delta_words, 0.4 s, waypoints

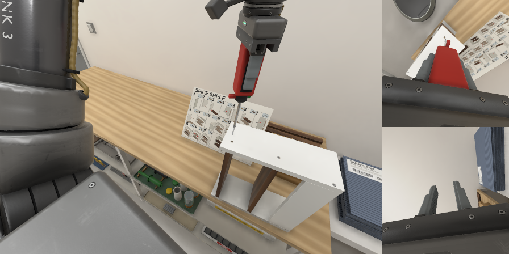R 603 375 -302, 72 0 69, 0 100 0, 32. L 123 161 340, 2 100 0, -1 0 100, 42. Base. Head 38 42. Camera 696, 0 67 74, 100 0 0

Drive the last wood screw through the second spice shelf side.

R near 1 tipaway 0 L right 1 down 7 near 1 tipaway 0 close 10 B500500500
